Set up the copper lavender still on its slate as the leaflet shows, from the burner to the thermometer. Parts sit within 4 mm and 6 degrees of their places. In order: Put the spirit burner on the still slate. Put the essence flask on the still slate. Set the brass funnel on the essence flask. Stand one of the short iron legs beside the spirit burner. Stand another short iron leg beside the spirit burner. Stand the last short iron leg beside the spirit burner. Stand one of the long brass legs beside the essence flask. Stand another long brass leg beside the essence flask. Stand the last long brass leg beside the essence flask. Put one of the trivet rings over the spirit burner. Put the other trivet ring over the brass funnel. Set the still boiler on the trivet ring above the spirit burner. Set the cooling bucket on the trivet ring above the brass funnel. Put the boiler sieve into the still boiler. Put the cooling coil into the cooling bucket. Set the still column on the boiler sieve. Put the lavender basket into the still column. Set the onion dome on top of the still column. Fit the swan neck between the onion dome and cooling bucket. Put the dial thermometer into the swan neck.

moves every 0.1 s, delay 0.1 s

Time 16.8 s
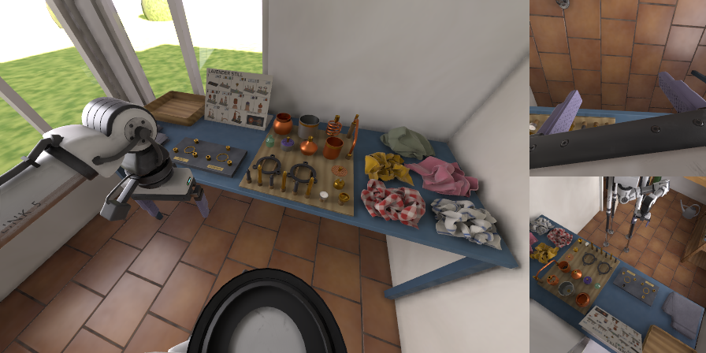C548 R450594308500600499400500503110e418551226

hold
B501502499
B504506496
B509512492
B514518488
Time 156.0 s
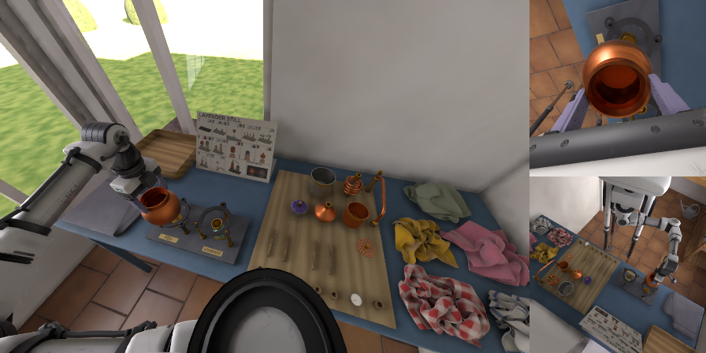C548 R412618333500600499527501596082e410572246

R481515479
R491515490
R498510497
hold
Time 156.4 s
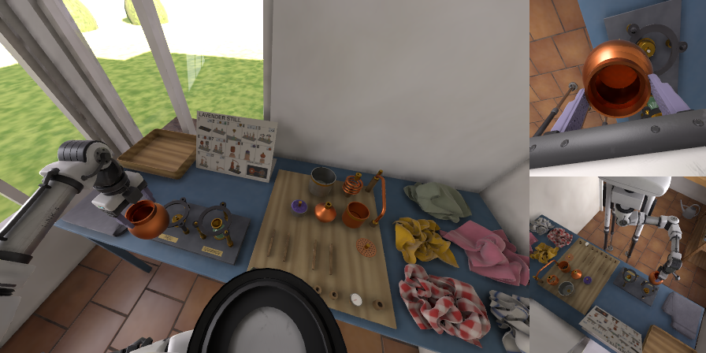C548 R405624326500600499527501596082e411575237

hold
hold
hold
R502499508
R504499516
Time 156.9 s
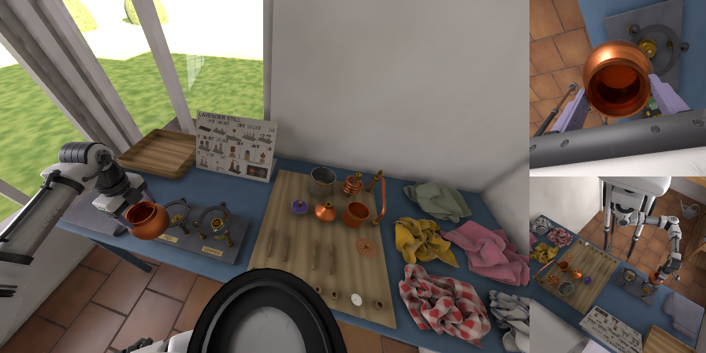C548 R405624326500600499527501596082e411576237

R507501527e497498526
R509503534e497499534
R510508537e499501535
R509513533e499505532
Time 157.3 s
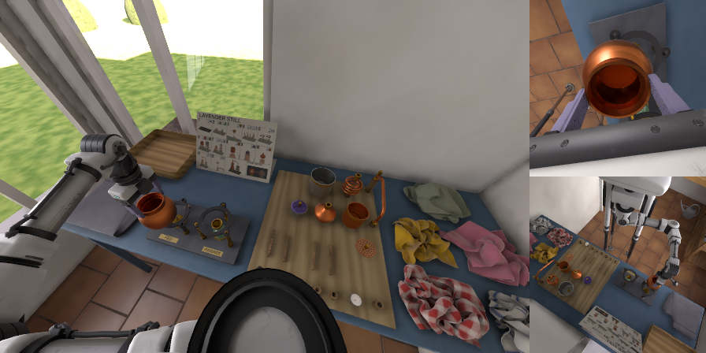C548 R408627337500600499527501596082e410577246

R506516522e500509521
R503513511e499506510
R501514502e500506502
R500509501
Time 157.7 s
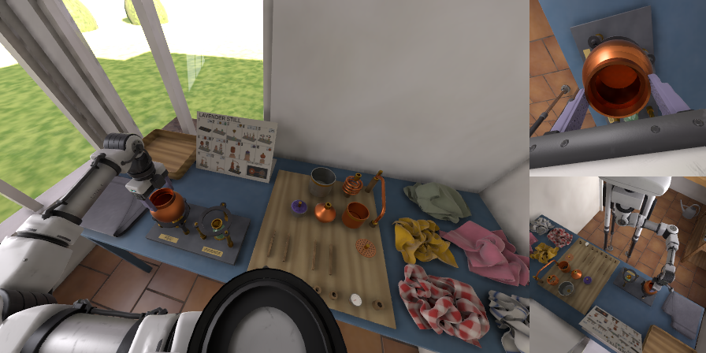C548 R410632345500600499527501596082e410579256

R500507500
R500507499
R500504499
hold
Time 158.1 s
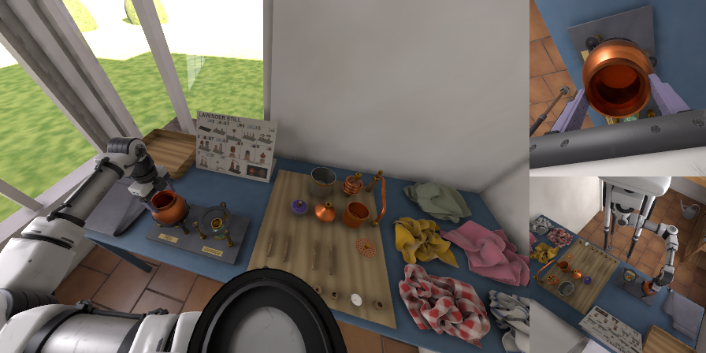C548 R410635345500600499527501596082e410580256

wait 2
R500499500
hold
R500501500
R500503500500501500515
hold
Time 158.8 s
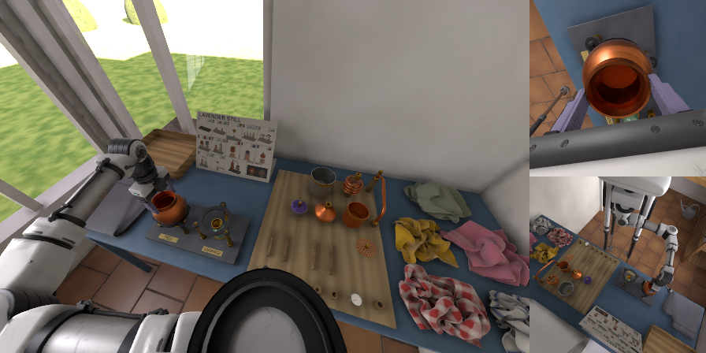C548 R410636345500600499527501596082e410581256

hold
hold
hold
hold
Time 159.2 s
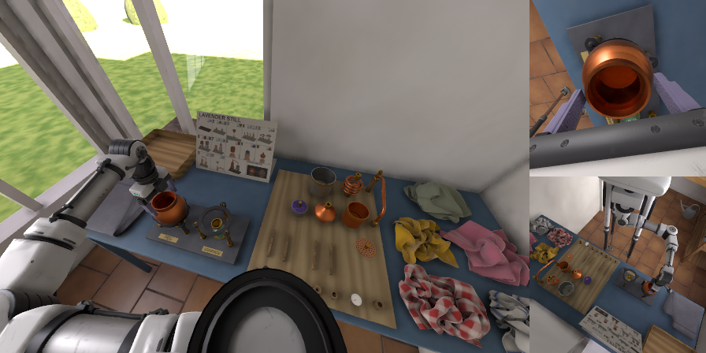C548 R410636345500600499528501596097e410581256

R500498499
R501491500
R503482501
R513474505
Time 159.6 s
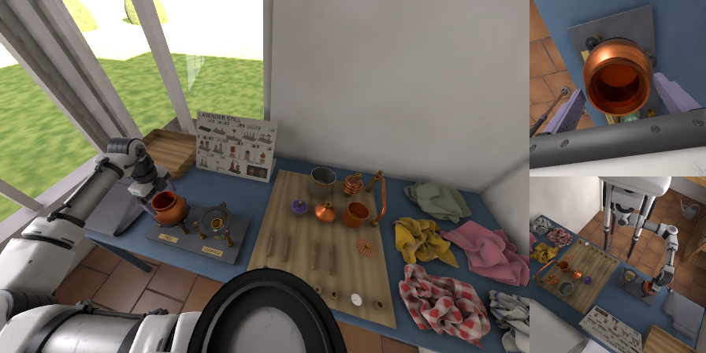C548 R410634345500600499528501596097e410580255

R525471509500500500460e501484511
R539476514500500500460e502484518
R548484518500500500460e503487523
R554492520500500500460
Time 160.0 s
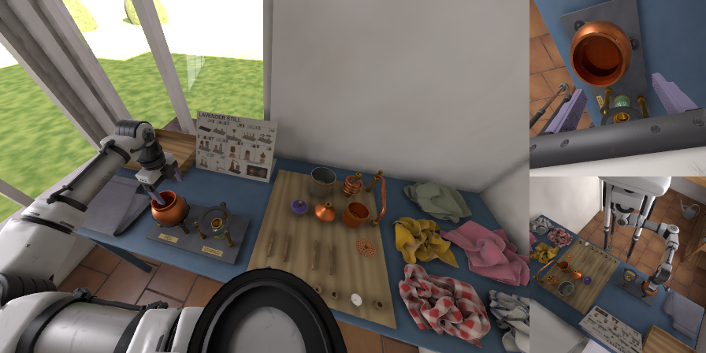C548 R422624350500600499528501596086e410574260

R554496520500500500460
R555501520499500500462
R555503520e509498536
R554505519e511496536
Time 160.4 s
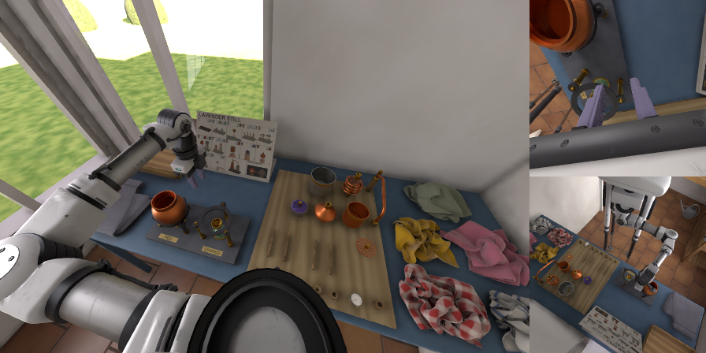C548 R444623358499600498528502596028e412573273

R554506519
R554507519
R554507520e519503541
R554508520e522500541
